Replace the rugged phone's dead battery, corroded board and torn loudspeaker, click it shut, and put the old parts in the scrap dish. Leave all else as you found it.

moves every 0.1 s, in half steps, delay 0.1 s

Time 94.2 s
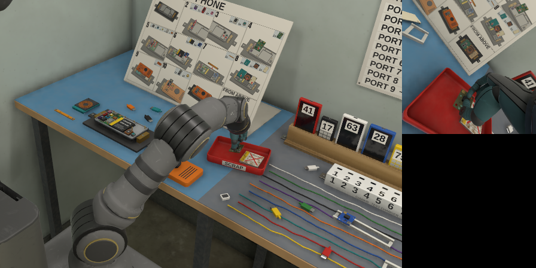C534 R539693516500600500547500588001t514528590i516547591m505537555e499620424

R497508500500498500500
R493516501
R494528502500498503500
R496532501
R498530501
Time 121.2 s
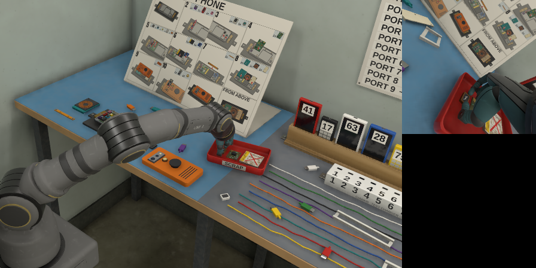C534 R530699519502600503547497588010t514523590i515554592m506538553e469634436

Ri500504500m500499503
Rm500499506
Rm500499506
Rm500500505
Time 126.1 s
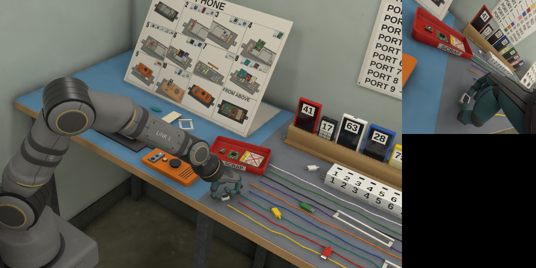C534 R529700470502600501593498536010t514522590i515553591m506537561e445612428

Rt500504499i500496499
Ri500496499m500500497
hold
Ri501495498m500500497
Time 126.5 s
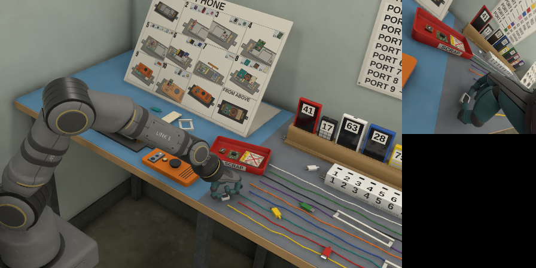C534 R529700470502600501593498536009t514523591i515553592m506537557e445612428

hold
hold
R501492502m500501498
R501484502
R500476500
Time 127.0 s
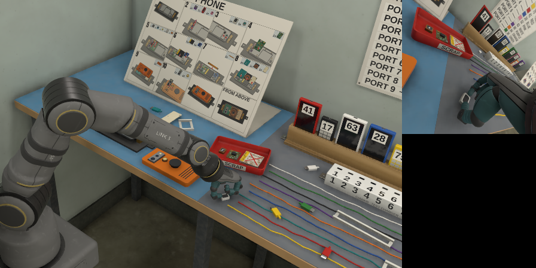C534 R529700470502600501593498536009t514523591i515553592m506537555e445612428

R498470501
R497458503500498500500
R493446508
R483434517500496500500
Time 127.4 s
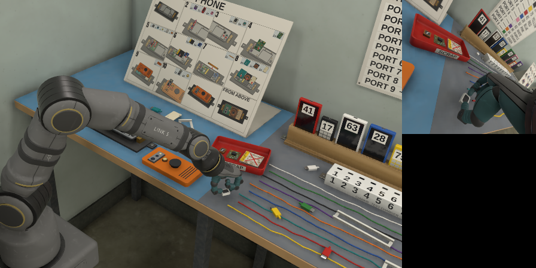C534 R529694470502600501593498536010t514523591i515553592m506538554e442610427

R469432528500492500500
R448442544500488500500
R431458558500484500500
R416476571500480500500
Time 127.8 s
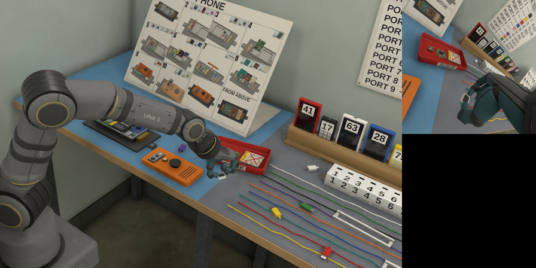C534 R522683475502600501591497540010t514523591i515553592m506538554e433607428

R407490578500478500500
R400498584498476501500
R399500585498476501500
R399500585500476503500
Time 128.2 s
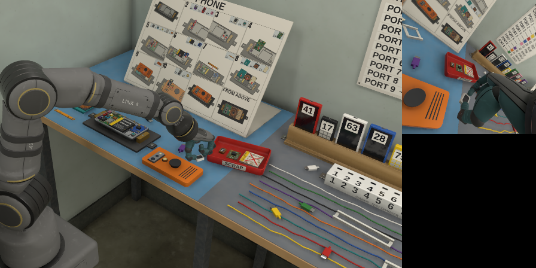C534 R506681489503600501585497552010t514523591i515553592m506538554e424605431

R399500585501476502500
R397500586501474502500
R397500586501476502500
R399500585500476500500
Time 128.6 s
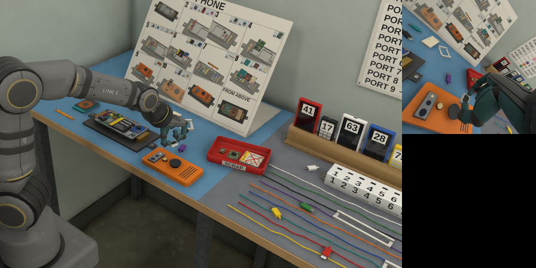C534 R488681503502600501577497564010t514523591i515553592m506538554e417605433

R400500586500476500500
R403500584500476500500
R408502580501476502500
R419506568501480502500e539502504
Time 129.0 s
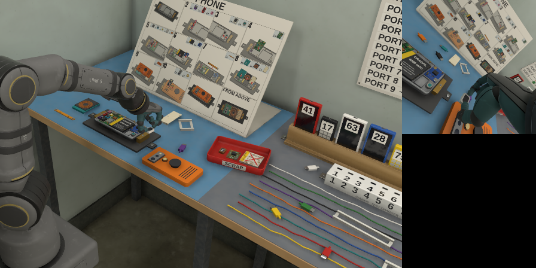C534 R471681518502600501567498574010t514523591i515553592m506538554e418605434

R431512558501484502500
R452524542501488502500
R467538529
R483542517
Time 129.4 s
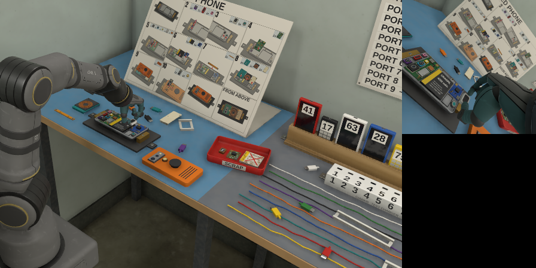C534 R460684527502600502560498580010t514523591i515553592m506538554e427606435

R493538508500498500500
hold
R500512500
hold
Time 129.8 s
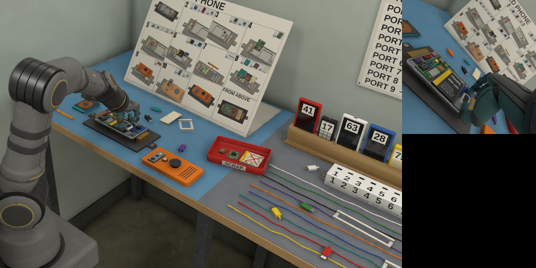C534 R458690529501600501559498581010t514523591i515553592m506538554e430607437

hold
hold
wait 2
R503504500
R504508499
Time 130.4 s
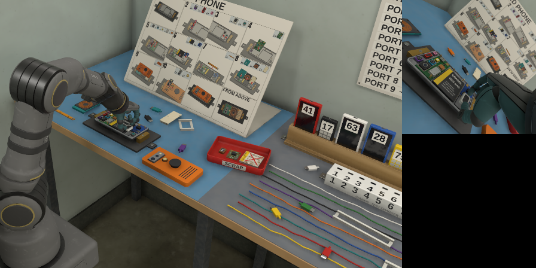C534 R458690529502600502559498581010t514523591i515553592m506538554e430607437

R504510499501498502500
R503510500
R503510500
R501510502500500500500
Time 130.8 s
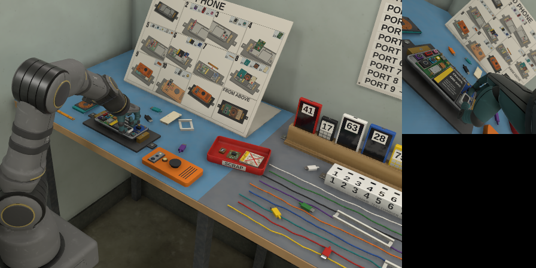C534 R459692529501600502558498581010t514523591i515553592m506538554e431607438

R500510500
R500510500
hold
hold
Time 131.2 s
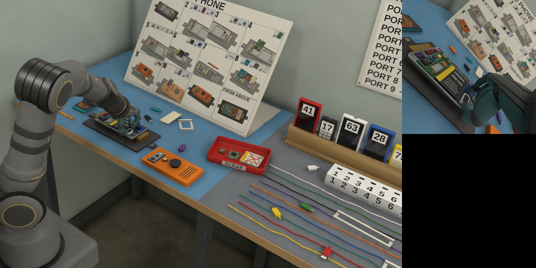C534 R458694529501600502558498581010t514523591i515553592m506538554e432608438

R503502500
hold
hold
hold
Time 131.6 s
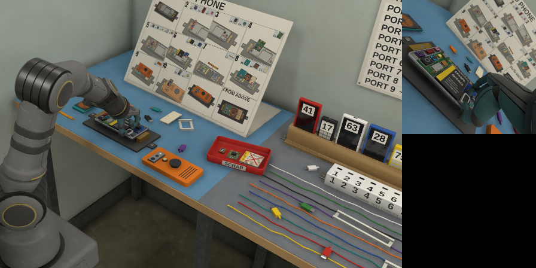C534 R458694529501600502558498581010t514523591i515553592m506538554e432608439

Rt500502499i500498499
Rt500501500i500499500
Rt500499500i500501500
Rt500498500i500502500
Rt500497500i500503500
Rt500496500i500504500
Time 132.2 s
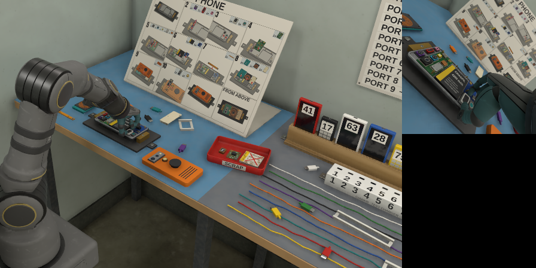C534 R459694529501600502558498581011t514522591i515554592m506538554e432608439

Rt500499500i500504500
R500500500
Ri500503500
Ri499502501
hold
